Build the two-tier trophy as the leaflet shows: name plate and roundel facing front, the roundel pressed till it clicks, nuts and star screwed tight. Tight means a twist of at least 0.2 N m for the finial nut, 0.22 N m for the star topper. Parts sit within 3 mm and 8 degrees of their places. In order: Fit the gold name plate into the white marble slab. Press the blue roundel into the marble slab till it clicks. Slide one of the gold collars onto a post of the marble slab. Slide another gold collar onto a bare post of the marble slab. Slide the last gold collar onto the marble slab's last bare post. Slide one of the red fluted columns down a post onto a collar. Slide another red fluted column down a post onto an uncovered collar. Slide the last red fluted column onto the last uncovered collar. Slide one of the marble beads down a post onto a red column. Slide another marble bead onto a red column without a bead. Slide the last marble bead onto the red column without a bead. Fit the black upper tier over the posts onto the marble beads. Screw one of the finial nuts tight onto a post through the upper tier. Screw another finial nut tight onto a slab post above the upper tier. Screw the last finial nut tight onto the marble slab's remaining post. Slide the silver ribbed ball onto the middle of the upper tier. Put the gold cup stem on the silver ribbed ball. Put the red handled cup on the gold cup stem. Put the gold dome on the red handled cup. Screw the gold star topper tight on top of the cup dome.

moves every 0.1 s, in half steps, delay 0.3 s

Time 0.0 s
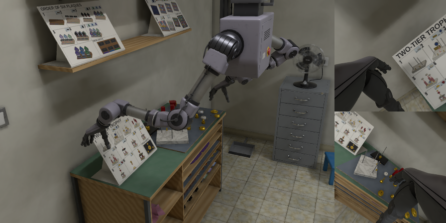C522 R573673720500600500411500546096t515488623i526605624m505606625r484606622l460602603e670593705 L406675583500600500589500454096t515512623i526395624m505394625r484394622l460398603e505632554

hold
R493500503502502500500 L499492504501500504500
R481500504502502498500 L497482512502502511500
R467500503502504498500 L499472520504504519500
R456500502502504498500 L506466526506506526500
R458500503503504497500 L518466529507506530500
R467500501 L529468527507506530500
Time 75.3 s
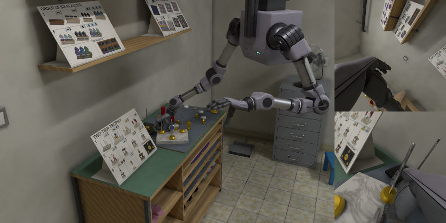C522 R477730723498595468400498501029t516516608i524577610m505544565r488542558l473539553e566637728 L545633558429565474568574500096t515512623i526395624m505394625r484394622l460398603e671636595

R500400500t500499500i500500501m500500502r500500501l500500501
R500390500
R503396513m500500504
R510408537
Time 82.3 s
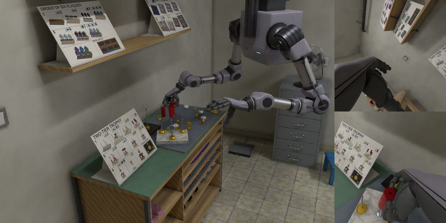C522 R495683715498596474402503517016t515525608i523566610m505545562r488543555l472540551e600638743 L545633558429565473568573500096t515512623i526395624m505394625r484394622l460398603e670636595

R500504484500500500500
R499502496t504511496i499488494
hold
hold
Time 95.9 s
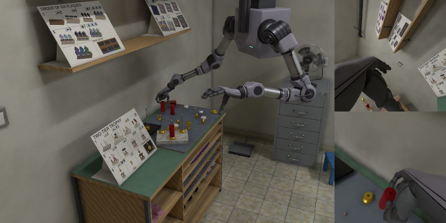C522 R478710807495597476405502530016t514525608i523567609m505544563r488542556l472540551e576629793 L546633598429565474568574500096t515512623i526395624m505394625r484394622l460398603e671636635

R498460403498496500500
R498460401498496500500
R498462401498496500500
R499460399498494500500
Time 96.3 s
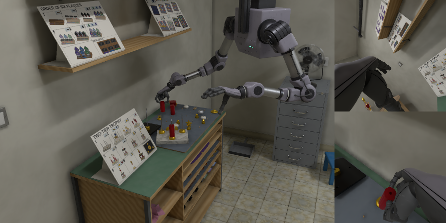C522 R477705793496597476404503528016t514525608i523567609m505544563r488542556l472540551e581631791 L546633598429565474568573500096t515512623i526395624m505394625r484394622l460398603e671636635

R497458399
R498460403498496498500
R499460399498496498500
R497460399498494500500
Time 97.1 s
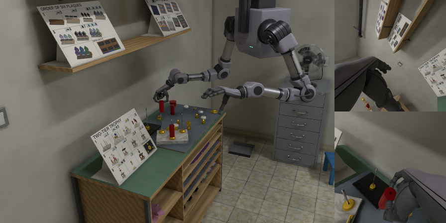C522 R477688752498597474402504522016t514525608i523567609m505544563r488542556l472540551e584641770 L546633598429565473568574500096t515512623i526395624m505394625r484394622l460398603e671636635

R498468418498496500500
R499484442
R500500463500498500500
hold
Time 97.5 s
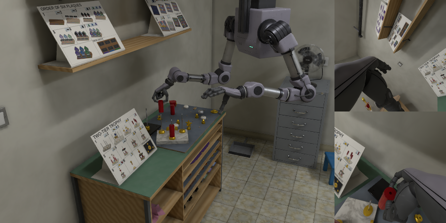C522 R477680731499596474402504519016t515525608i523567609m505545562r488543556l472540551e582644751 L546633598429565473568573500096t515512623i526395624m505394625r484394622l460398603e671636635

hold
R498500500
hold
R500502500
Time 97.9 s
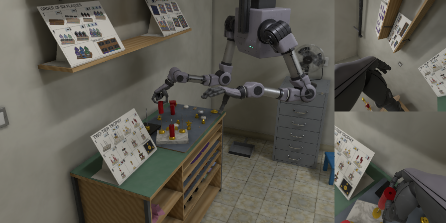C522 R477678723500596473402504518016t516525608i523567609m505545562r488543555l472541550e582644743 L546633598429565474568574500096t515512623i526395624m505394625r484394622l460398603e671636635

R502508502502500500500
R502518502
R500522500502500500500
R500520500
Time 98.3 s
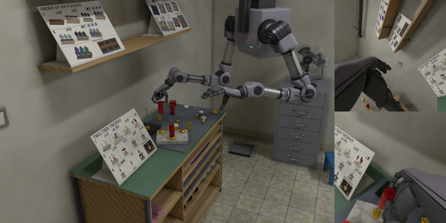C522 R477678723499596473402504518016t516525608i523567609m505545562r488543555l472541550e582644743 L546633598429565474568574500096t515512623i526395624m505394625r484394622l460398603e671636635

hold
hold
R500500500
Rt501511496
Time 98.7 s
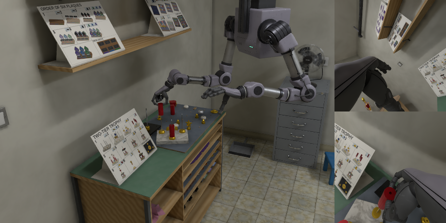C522 R477682723499597474402504518016t516525608i523567609m505545562r488543555l472541550e582644743 L546633598429565474568573500096t515512623i526395624m505394625r484394622l460398603e671636635

R500502500
R500516500
R500532500
R500554500
R500570500
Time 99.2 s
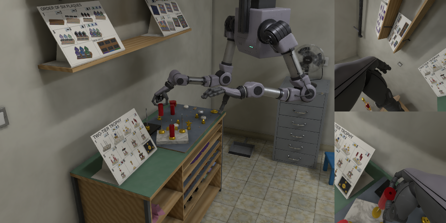C522 R477683723499597474402504518016t515525608i523567609m505545562r488543555l472541550e582644743 L546633598429565474568573500096t515512623i526395624m505394625r484394622l460398603e671636635

R502578500
R502578500
R500570500
R500558500
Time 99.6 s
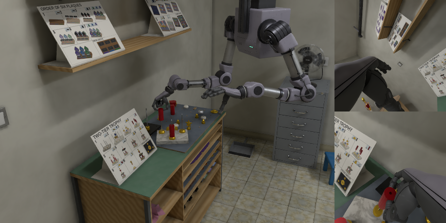C522 R477693723499597474402504518016t515525608i523567609m505545562r488543555l472541550e582644743 L546633598429565474568573500096t515512623i526395624m505394625r484394622l460398603e671636635

R500540500
R500524500
R500512500
hold
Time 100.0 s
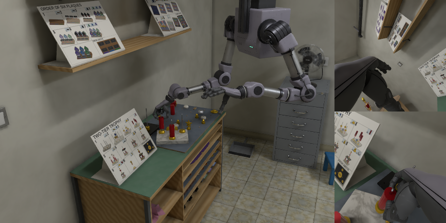C522 R477707723499597474402504518016t515525608i523567609m505545562r488543555l472541550e581643742 L546633598429565474568573500096t515512623i526395624m505394625r484394622l460398603e671636635

hold
Rt502508498i499491497
Rt501503499i500497499
Rt500499500i500501500
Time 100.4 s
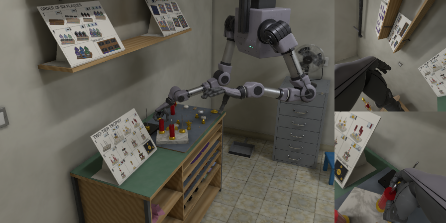C522 R477711723499597474402504518016t515525608i523567609m505545562r488543555l472541550e580643742 L546633598429565474568574500096t515512623i526395624m505394625r484394622l460398603e671636635

hold
Rt500499500
Rt500499500i500501500
Rt500496500i500503500
Rt500495500i500504500
Rt500497500m500500501r500499501l500499501
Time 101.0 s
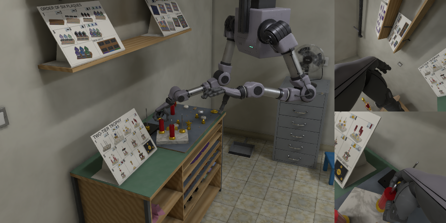C522 R477711723499597474402504518018t515524608i523568610m505545562r488543555l472541550e580643742 L546633598429565474568573500096t515512623i526395624m505394625r484394622l460398603e671636635

Rm500499505r500499505l500499504
R500496500t501501500m500498507r500497506l500499504
R500480500m500498507r500498507l500499504
R502458502t501500500i500501500m500500506r500499505l500499504
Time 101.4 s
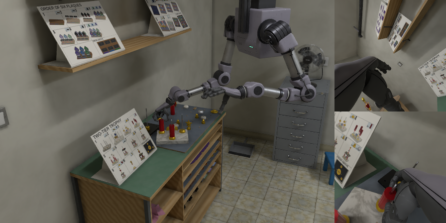C522 R477711723499597474402504518025t514519608i523572610m505545563r488542556l472540551e580643742 L546633598429565474568573500096t515512623i526395624m505394625r484394622l460398603e671636635

R504432511m500500505r500500504l500499504
R506420528l500499504
R510442562500498500500m500500502
R518476592r500500501
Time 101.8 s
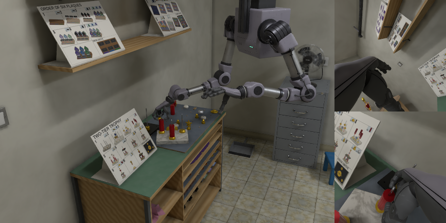C522 R477707723499597474402504518023t515520608i523573610m505543570r489540563l473539556e581644742 L546633598429565474568574500096t515512623i526395624m505394625r484394622l460398603e671636635

R524504610500498500500
R523514612500498500500
R524518610500498500500
R522518612500498502500
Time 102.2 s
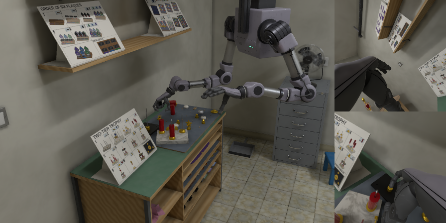C522 R479696734499597475402503517024t516519608i523573610m505543574r489540566l473538560e585644753 L546633598429565474568574500096t515512623i526395624m505394625r484394622l460398603e671636634

R523520612
R524520610502498500500
R524520610
R523520612500498500500
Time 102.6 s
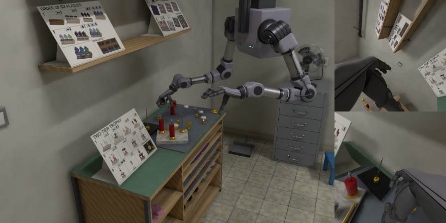C522 R485699760499597474401503516024t516519608i523573610m505543574r489540566l473538560e590639780 L546633598429565474568573500096t515512623i526395624m505394625r484394622l460398603e671636634

R522520612
R523522612
R523520612502498500500
R524520608
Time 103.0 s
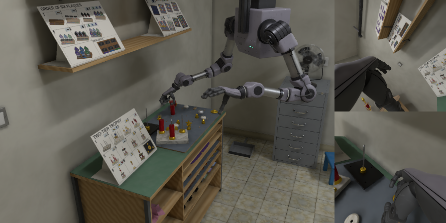C522 R489703780499597475401503514024t516519608i523573610m505543574r489540566l473538560e592632793 L546633598429565474568573500096t515512623i526395624m505394625r484394622l460398603e671636634

R523518606
R519518595
R512522564500500502500
R505526532
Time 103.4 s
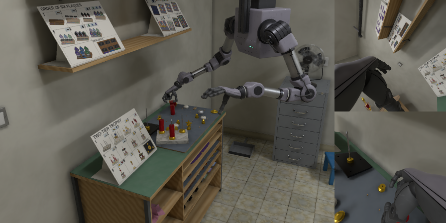C522 R494708805499597475401502513024t516519608i523573610m505543574r489540566l473538560e590622807 L546633598429565474568574500096t515512623i526395624m505394625r484394622l460398603e671636634

R504520509
R502508500
hold
hold
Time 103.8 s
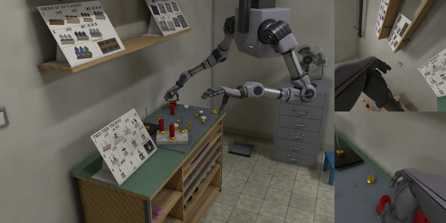C522 R496712817498597475401501513024t516519608i523573610m505543574r489540566l473538560e586620807 L546633598429565474568573500096t515512623i526395624m505394625r484394622l460398603e671636635

hold
hold
R500514500
R502526500
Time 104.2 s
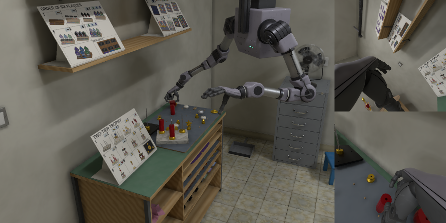C522 R496713817498597475401502513024t516519608i523573610m505543574r489540566l473538560e586621807 L546633598429565474568574500096t515512623i526395624m505394625r484394622l460398603e671636635

R500534500
R500534500
R500530500
R500520500
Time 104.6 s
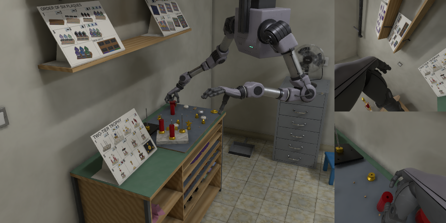C522 R496716817498597475401502513024t516519608i523573610m505543574r489540566l473538560e584622805 L546633598429565474568573500096t515512623i526395624m505394625r484394622l460398603e671636635

R500510502
R500504500
hold
Rt500502500i500498500
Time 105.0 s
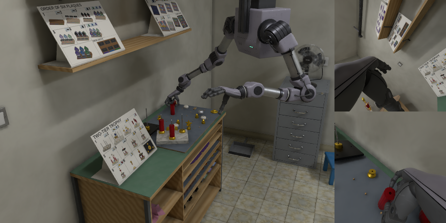C522 R496722817498597475401502513024t516519608i523573610m505543574r489540566l473538560e580624801 L546633598429565474568574500096t515512623i526395624m505394625r484394622l460398603e671636635

Rt500506500i500495500
Rt500505500
Ri500495500
Ri500495500
Rt500499500i500498499
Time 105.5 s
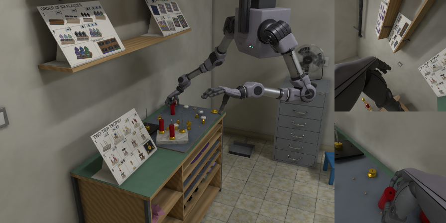C522 R496722817498597475401502513021t516521608i523572610m505543574r489540566l473538560e579625800 L546633598429565474568574500096t515512623i526395624m505394625r484394622l460398603e671636635

Rt501504499i500494497m500500498r500500498l500500498
Rt501509497i499491495m500500497r500500497
R500498500t501510497i499491496m500500497l500500497
R500488502t501512496i499489496m500500497r500500497
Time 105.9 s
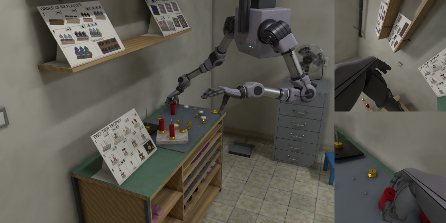C522 R496722817498597475401502513017t515523608i523567610m505543574r489540566l473538560e579625800 L546633598429565474568574500096t515512623i526395624m505394625r484394622l460398603e671636635

R500476502m500500497r500500497l500500498
R500464500m500500497l500500498
R500456498m500500497r500500497l500500498
R500460500i499488495m500500497l500500498
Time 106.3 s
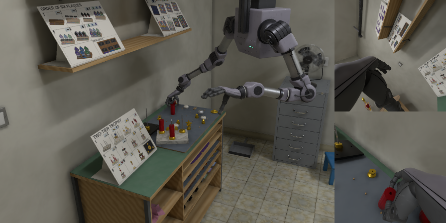C522 R496721817498597475401502513015t515525608i523566609m505544571r489540563l473538557e580624801 L546633598429565474568574500096t515512623i526395624m505394625r484394622l460398603e671636635

R500472500
R498486498m500500497r500501498l500501498
hold
hold
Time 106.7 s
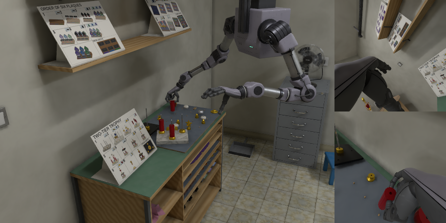C522 R496713817498597475401502513015t514525608i523567610m505544567r489540559l473538554e586621807 L546633598429565474568573500096t515512623i526395624m505394625r484394622l460398603e671636635

Rm500501498r500501498l500501498
R500498498
R503492480500498500500
R507484461500496500500
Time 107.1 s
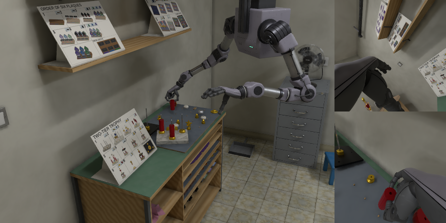C522 R496711817498597475401502513015t514525608i523566610m505544564r488541557l473539552e587620808 L546633598429565474568573500096t515512623i526395624m505394625r484394622l460398603e671636635

R512476431500492500500
R514468411500492500500
R516462395498490500500
R516462395498490500500
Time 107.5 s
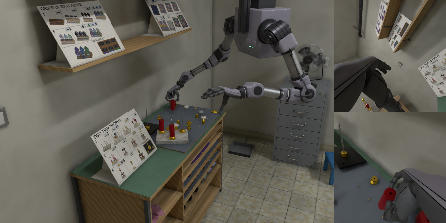C522 R497709812499597475401502511016t514525608i523566610m505545562r488542556l472540551e589619809 L546633598429565474568574500096t515512623i526395624m505394625r484394622l460398603e671636635

R516460393498490500500
R516462393498490500500
R516462393498490500500
R514460393498490500500
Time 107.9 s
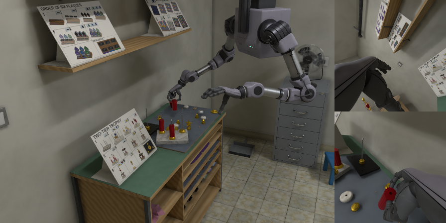C522 R501700788501597475400502504016t514525608i523566610m505545562r488542556l472540551e600621807 L546633598429565474568574500096t515512623i526395624m505394625r484394622l460398603e671636635

R516460393498490498500
R516460393498490498500
R514460393498490500500
R515460391498490500500
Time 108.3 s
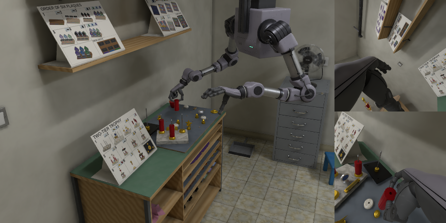C522 R504693768503597475400502498016t514525608i523566610m505545562r488542556l472540551e604626802 L546633598429565474568573500096t515512623i526395624m505394625r484394622l460398603e671636635

R515460391500488500500
R516460393500488500500
R516462397498490500500
R513468407498492498500t503511497r500501500l500501500
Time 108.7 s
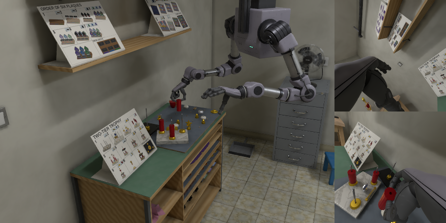C522 R508685746505597475400503491016t514525608i523566610m505545562r488542556l472540551e609636786 L546633598429565473568573500096t515512623i526395624m505394625r484394622l460398603e671636635

R509484432500494498500
R506498456
R504506484500498500500
R501502496498498500500
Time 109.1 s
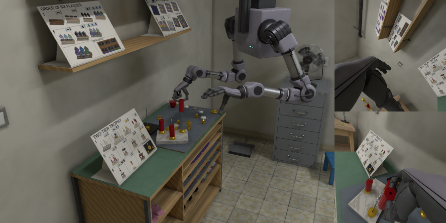C522 R511678726507597475401503484016t515525608i523566610m505545562r488543556l472540551e611644759 L546633598429565473568574500096t515512623i526395624m505394625r484394622l460398603e671636635

hold
R500500500
hold
hold
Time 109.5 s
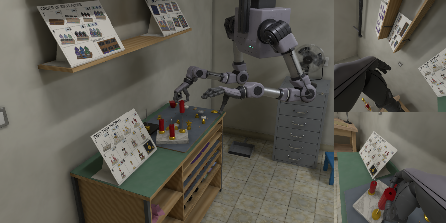C522 R512678723507597475402503483016t515525608i523566610m505545562r488543556l472541551e612644751 L546633598429565474568574500096t515512623i526395624m505394625r484394622l460398603e671636635

hold
R502502500
hold
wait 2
R498508502
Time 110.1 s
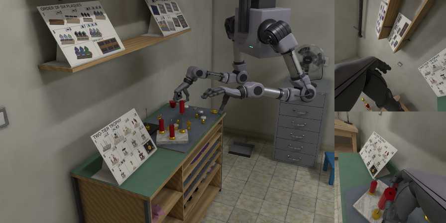C522 R512678723507596475402503483016t515525608i523566610m505545562r488543556l472541551e612644751 L546633598429565474568573500096t515512623i526395624m505394625r484394622l460398603e671636635

R496516501
R496520501
R498516500
R500510500
hold
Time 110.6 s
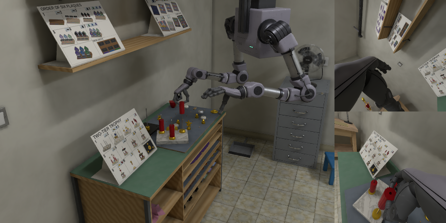C522 R512681723507596475402503483016t515525608i523566610m505545562r488543556l472541551e612644751 L546633598429565474568573500096t515512623i526395624m505394625r484394622l460398603e671636635

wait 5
R500498500
hold
hold
hold
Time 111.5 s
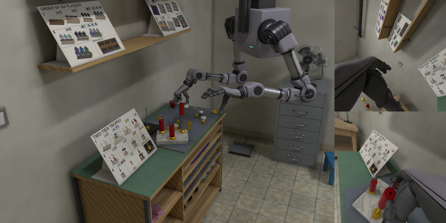C522 R512682723507596475402503483016t515525608i523566610m505545562r488543556l472541551e612644752 L546633598429565474568574500096t515512623i526395624m505394625r484394622l460398603e671636635

R498516500
R498534500
R500554500
R502568500
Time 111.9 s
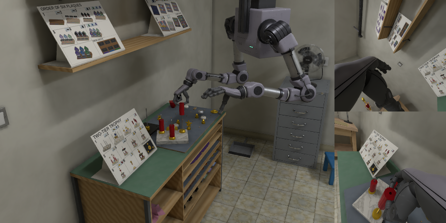C522 R512682723507596475402503483016t515525608i523566610m505545562r488543556l472541551e612644752 L546633598429565474568574500096t515512623i526395624m505394625r484394622l460398603e671636635

R502580500
R500580500
R500570500
R500556500
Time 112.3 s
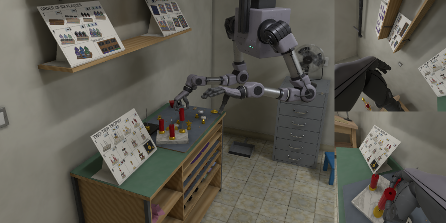C522 R512697723508596475402503483016t515525608i523566610m505545562r488543556l472541551e612644752 L546633598429565474568573500096t515512623i526395624m505394625r484394622l460398603e671636635

R500538500
R500524500
R500512500
hold
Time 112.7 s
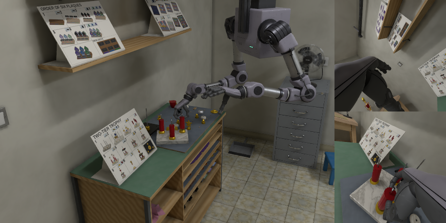C522 R512708723507596475402503483016t515525608i523566610m505545562r488543556l472541551e610645751 L546633598429565474568573500096t515512623i526395624m505394625r484394622l460398603e671636635

hold
R500500500t502509497i499491496
Rt501503499i500497499
Rt500499500i500501500
hold
Rt500499500
Rt500499500i500501500
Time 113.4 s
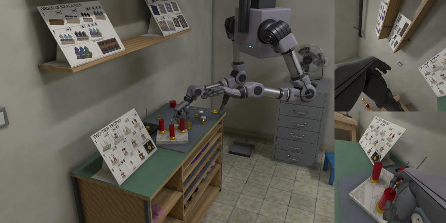C522 R512711723507596475402503483018t515524608i523568610m505545562r488543556l472541551e610645751 L546633598429565474568573500096t515512623i526395624m505394625r484394622l460398603e671636635

Rt500496500i500503499
Rt500494501i500504500
Rt500496500m500500501
Rt501500500i500502500m500499505r500498505l500498504
R500496500m500498507r500497506l500499504
R500480500m500498508r500498507l500499504
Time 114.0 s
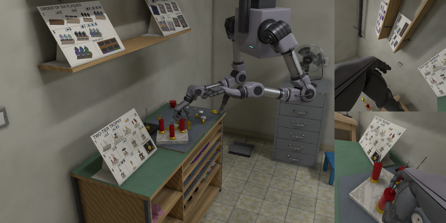C522 R512710723507596475402503483023t515520609i523571610m505545562r488543556l472541551e610645751 L546633598429565474568574500096t515512623i526395624m505394625r484394622l460398603e671636635

R500462500m500500506r500499505l500499504
R503440505m500501504r500500504l500499504
R508432512502502498500t500499500i500502500m500501503l500499504
R515446524502512498500t500495500i501505500
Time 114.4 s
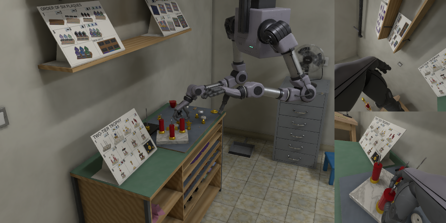C522 R512709723507596475402503483023t516520609i523572610m505543569r489540562l473539555e610645751 L546633598429565474568574500096t515512623i526395624m505394625r484394622l460398603e671636635

R523472534502522498500r500500501
R534500547502532498500
R540516556502536498500
R545528562502538498500
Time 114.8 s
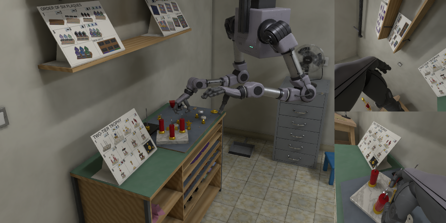C522 R513697725506597475401503486026t516519609i523575610m505543574r489540565l473538559e614644753 L546633598429565474568574500096t515512623i526395624m505394625r484394622l460398603e671636635

R546532566504538499500
R546534566504538499500
R543532563504538501500
R543532563504538501500
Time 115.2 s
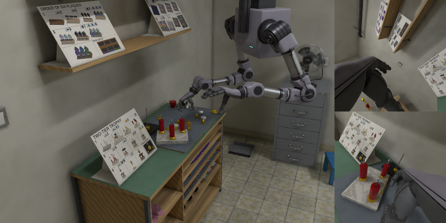C522 R520699736502597476401504510031t516515609i524578610m505543574r489540566l473538560e624641757 L546633598429565474568573500096t515512623i526395624m505394625r484394622l460398603e671636635

R543530561504538499500
R545530562504538499500
R543532561504538499500
R543532563504538499500
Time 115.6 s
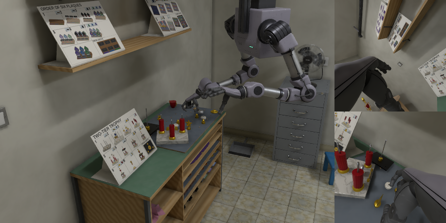C522 R529706750496598479407504537031t516515609i524578610m505543574r489540566l473538560e632637763 L546633598429565474568573500096t515512623i526395624m505394625r484394622l460398603e671636635

R543530563504538499500
R543530563504538499500
R545532564504538499500
R545532564504538499500
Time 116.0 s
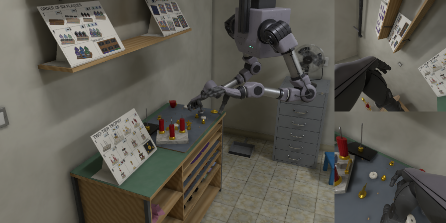C522 R538712763492598483421504561031t516515609i524578610m505543574r489540566l473538560e637634768 L546633598429565474568573500096t515512623i526395624m505394625r484394622l460398603e671636635

R545532564504538499500
R543532563504538499500
R540532558504534499500
R527532541502524498500
